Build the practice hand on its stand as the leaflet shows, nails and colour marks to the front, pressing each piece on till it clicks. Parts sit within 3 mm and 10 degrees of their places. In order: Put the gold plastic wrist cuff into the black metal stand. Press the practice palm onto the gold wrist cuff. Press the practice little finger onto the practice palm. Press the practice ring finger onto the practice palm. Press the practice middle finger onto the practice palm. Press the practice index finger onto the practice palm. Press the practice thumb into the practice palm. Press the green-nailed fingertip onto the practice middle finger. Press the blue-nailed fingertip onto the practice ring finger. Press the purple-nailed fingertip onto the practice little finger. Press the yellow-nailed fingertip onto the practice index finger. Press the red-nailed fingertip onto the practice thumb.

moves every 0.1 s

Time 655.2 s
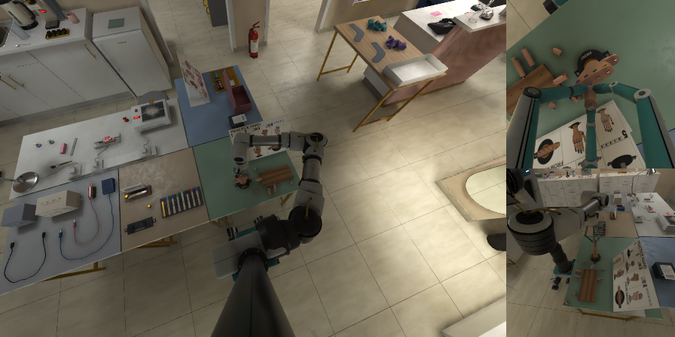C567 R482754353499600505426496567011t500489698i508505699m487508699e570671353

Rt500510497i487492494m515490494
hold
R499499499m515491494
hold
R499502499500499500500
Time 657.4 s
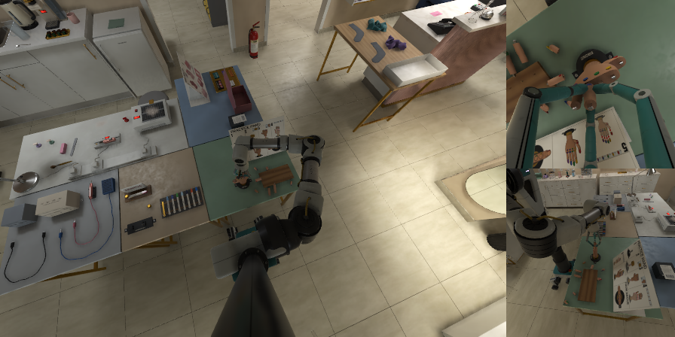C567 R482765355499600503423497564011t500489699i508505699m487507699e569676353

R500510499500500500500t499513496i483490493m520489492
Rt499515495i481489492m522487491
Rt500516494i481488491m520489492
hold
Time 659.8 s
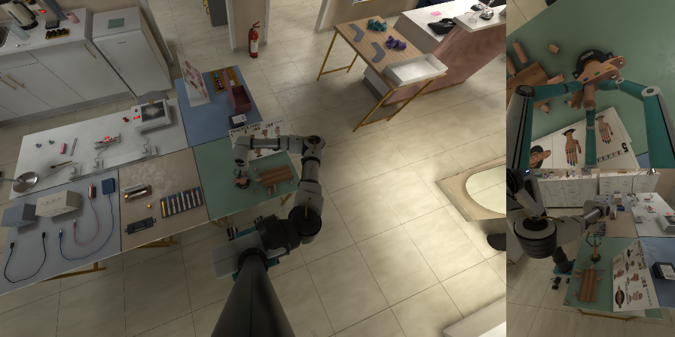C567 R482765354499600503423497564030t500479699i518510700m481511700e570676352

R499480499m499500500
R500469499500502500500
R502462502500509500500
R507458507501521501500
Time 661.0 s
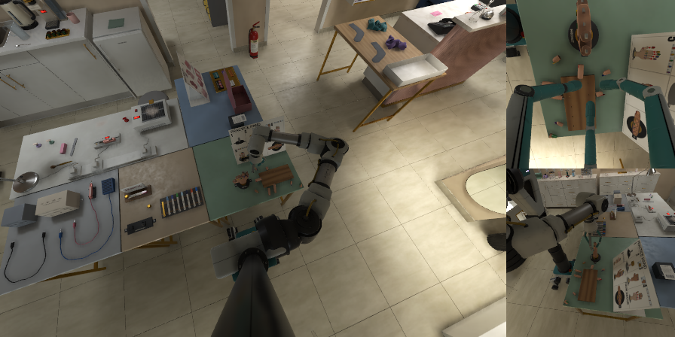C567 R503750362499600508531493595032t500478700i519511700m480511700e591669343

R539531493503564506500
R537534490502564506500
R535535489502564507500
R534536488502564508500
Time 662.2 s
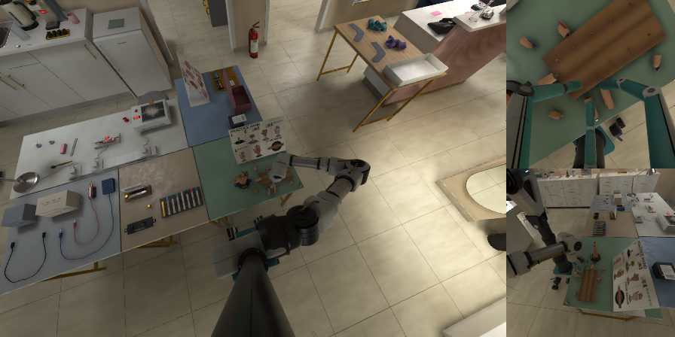C567 R534787350499598518562515423032t500478700i519511700m480511700e614678321

R514535474502556510500
R510527477502545509500
R505518484502531506500
hold
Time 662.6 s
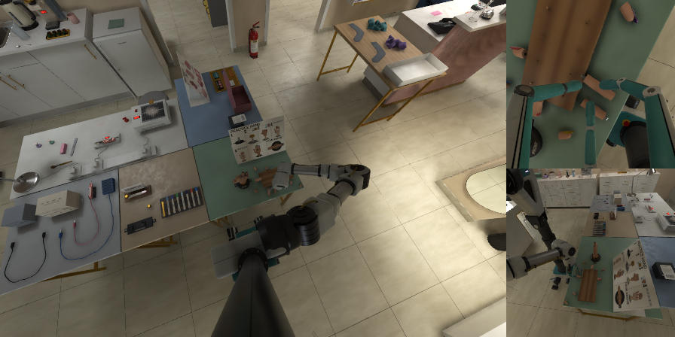C567 R538797344499598520512520403032t500478700i519511700m480511700e615681317

R500503495
R500500498500502500500
hold
hold
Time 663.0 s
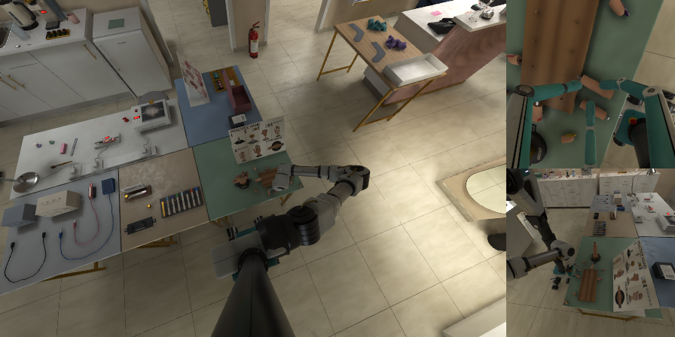C567 R538798343499598521506521402032t500478700i519511700m480511700e615682317

Rt500491500
Rt500490501
Rt500490501
Rt500490500
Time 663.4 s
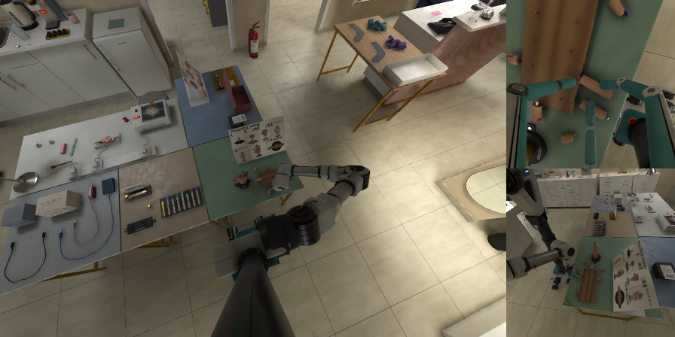C567 R538798343499598521506521402040t500466701i519511700m480511700e615682317

Rt500491500
Rt500491499
Rt500493499
hold
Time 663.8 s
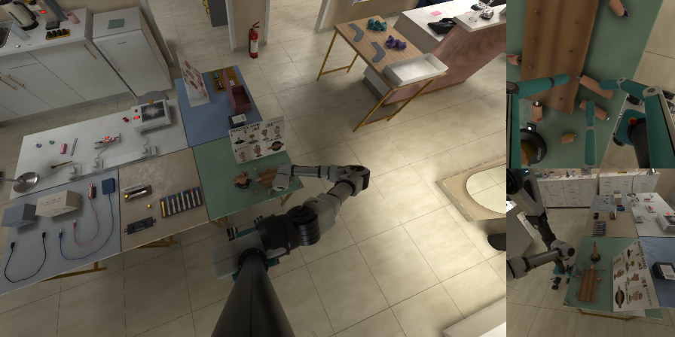C567 R538798343499598521506521402048t500454699i519511700m480511700e615682317

hold
hold
R499505499500498500500
R499511500500496500500
R500518500500496500500
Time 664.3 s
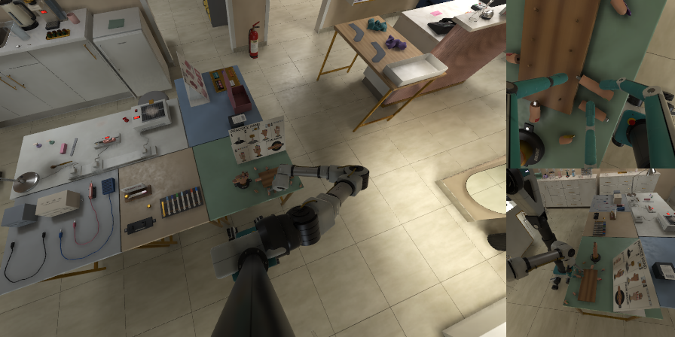C567 R538800343498598521508521402048t500453699i519511700m480511700e615683317

R500521500500497500500
R499518499
R499512499
R499506499
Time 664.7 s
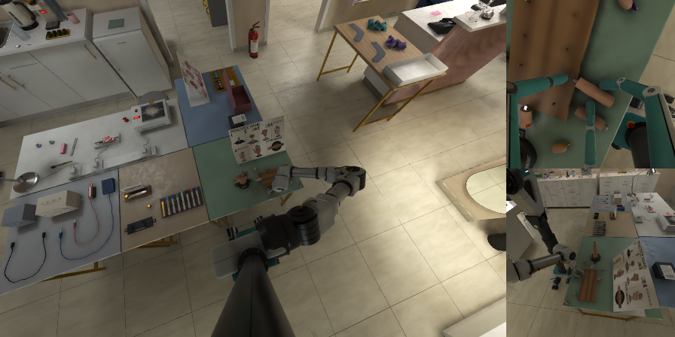C567 R538806343498598520510520403048t500453699i519511700m480511700e614686317

hold
hold
hold
hold
Ri492496500m508496500
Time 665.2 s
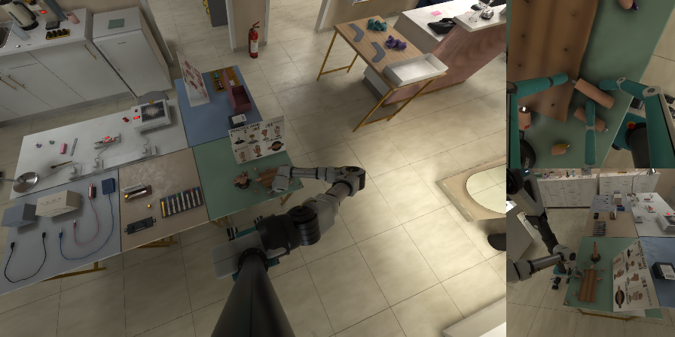C567 R538806343498598520510521403048t500453699i519511700m480511700e613686317

hold
hold
Ri496497499m505498499
Ri493496498m507497499
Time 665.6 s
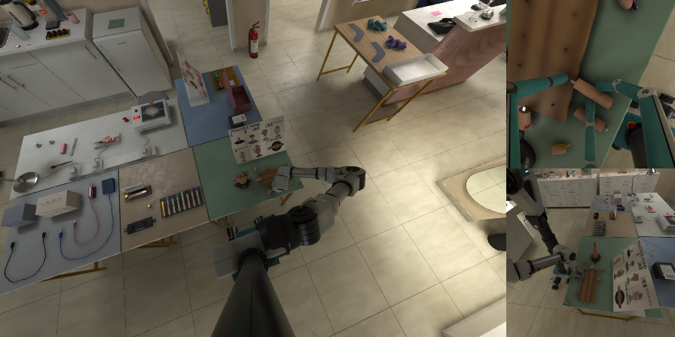C567 R538806343498598520510521403039t500453699i514507700m486507700e613686317

Ri491496497m510496498
Ri489496496m511496497
Ri487497496m512496496
Ri485498495
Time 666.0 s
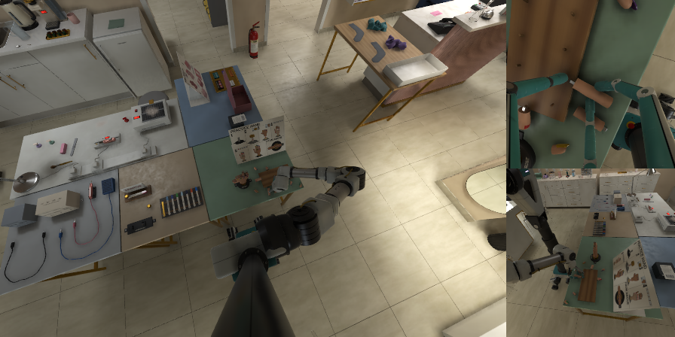C567 R538806343498598520510520403038t500453699i513506700m487506700e613686317

hold
hold
R499494500
R498489503
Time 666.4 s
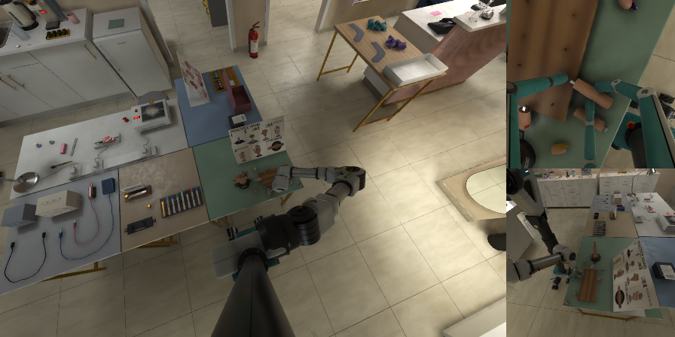C567 R538806343498598520510520403038t500453699i513506699m486506700e613686317

R496479513
R492470525
R485460539
R478455547e492489516
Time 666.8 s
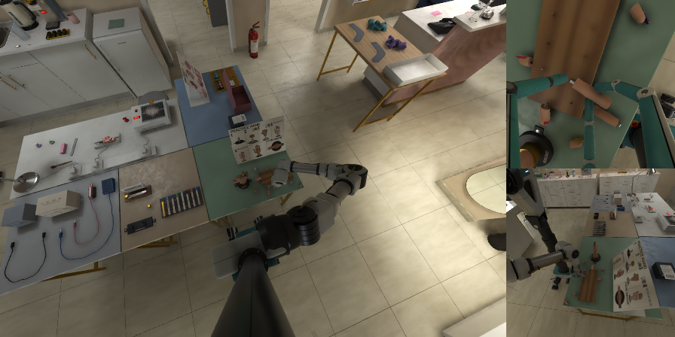C567 R535796352498598521510521403037t500453699i512506699m486505700e614683318

R470450550e486490522
R464448547
R459446542502500500500
R454446537506501500500
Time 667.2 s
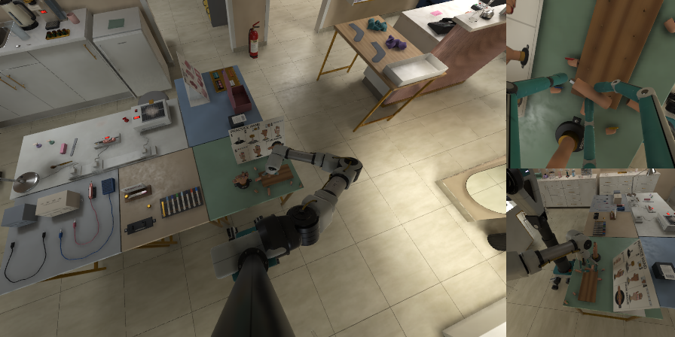C567 R524780367498598521510521403037t500453699i512506699m486505700e608681326

R450447531514503499500
R446449525523505498500
R442453519532506498500
R438455516537506499500
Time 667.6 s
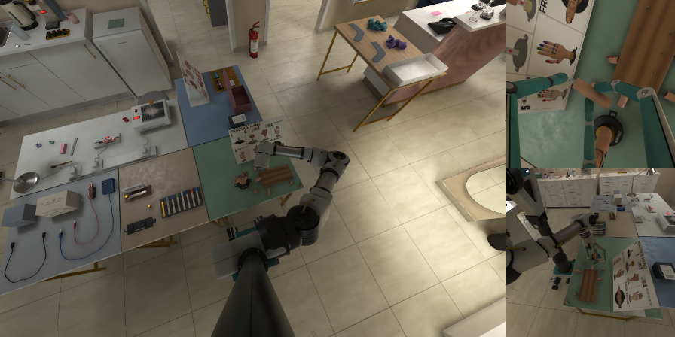C567 R508764377501590544506544411037t500453699i512506699m486505700e596684335

R434459512540507499500e434525531
R432464508540507500500e420514536
R436474502535506501500e410485544
R445482499530504501500e405461544
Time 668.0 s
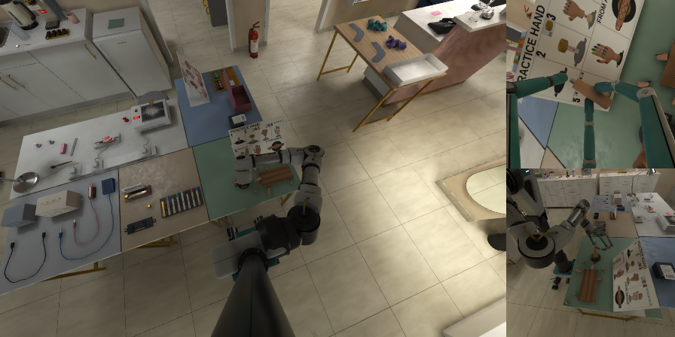C567 R488752382505565576500576435037t500453699i512506699m486505700e572689347

R454488499525503501500e404450537
R457493498524503500500e399457524
R450501494524503500500e385472508
R440511488525503500500e375487492
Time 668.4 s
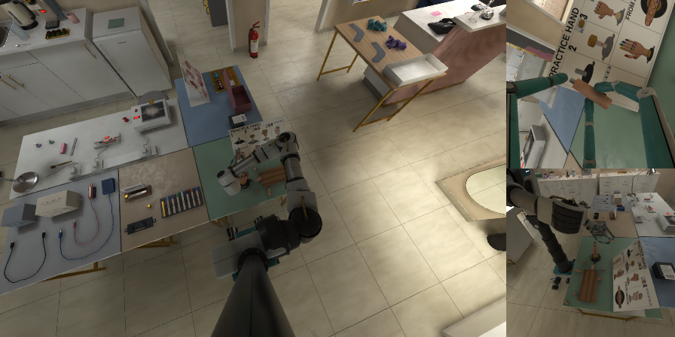C567 R473750382507542591498591458037t500453699i512506699m486505700e539675357

R435523482520502501500e376500476
R437534477513502501500e388506465
R445544472e404510458
R454553470e422521454
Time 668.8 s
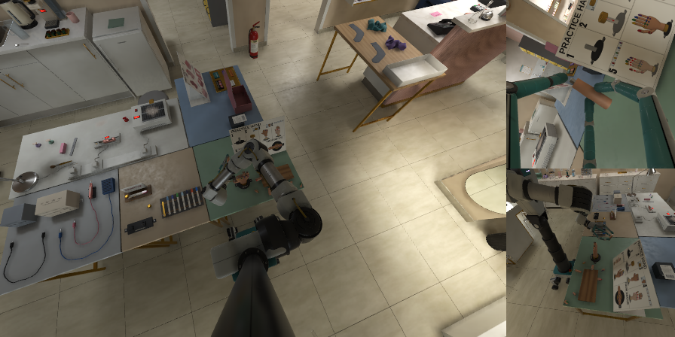C567 R455760376509527596497596473037t500453699i512506699m486505700e502676347

R462560469500500500500e444536454
R469564470e463549455
R477566473e481558458
R485565479e492557461
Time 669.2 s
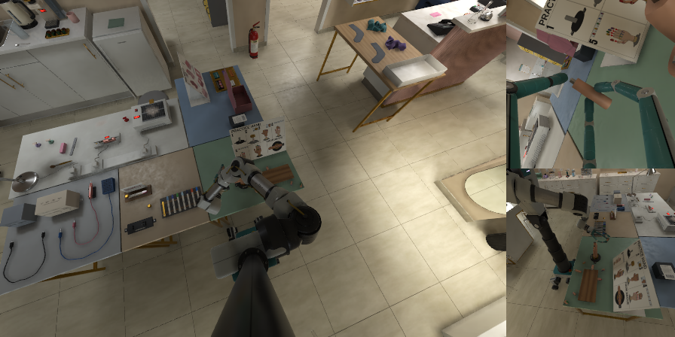C567 R446781367510527596497596473037t500453699i512506699m486505700e487690333

R492560486
R496552492
R499538496
R500525498
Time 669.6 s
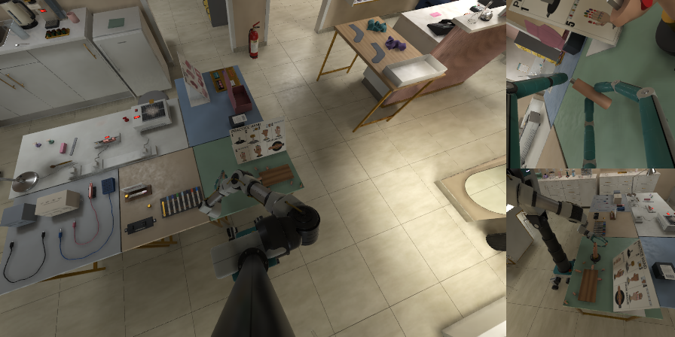C567 R444797365509527596497596473037t500453699i512506699m486505700e486705322

R500513499
hold
hold
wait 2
R500501500500499499500
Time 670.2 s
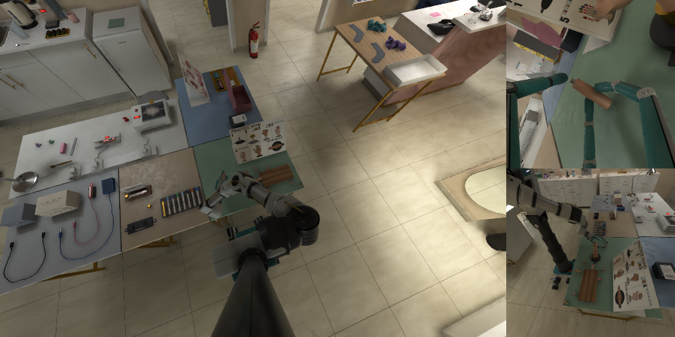C567 R444800365509528596497596472037t500453699i512506699m486505700e486708320

R501503499500499497500
R501505498500499496500
R501506497499499496500
R500504495
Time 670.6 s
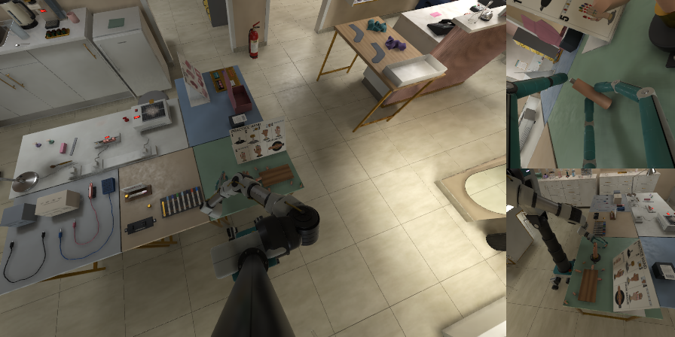C567 R444801365509528596500596472037t500453699i512506699m486505700e486709319

R499502493
R499502491
R499502491
R499502492
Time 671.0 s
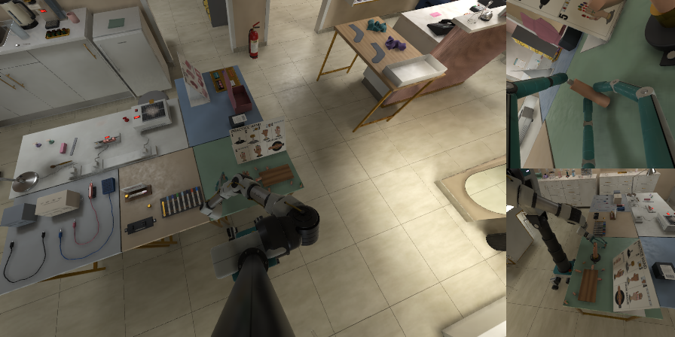C567 R444802363509528596502596472036t500453699i511504698m486503700e486709318

R499501493
hold
hold
hold
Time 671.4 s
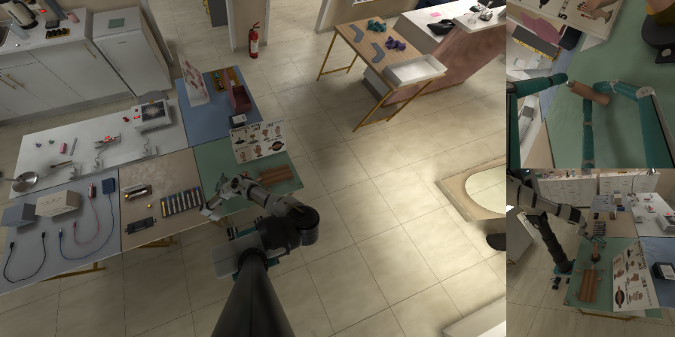C567 R444802362509528596502596472036t500453699i511504698m485502700e485710317

Ri507504500m493504500
Ri505503498m494503499
Ri505503498
Ri508505500m493506500
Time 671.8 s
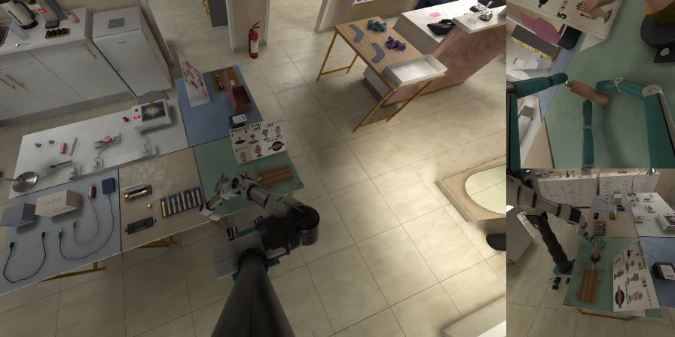C567 R444803362509528595502596471045t500453699i517507697m480506699e486710317

Ri508506502m496506500
Ri505505502m498506500
Ri501503502
Ri500501501
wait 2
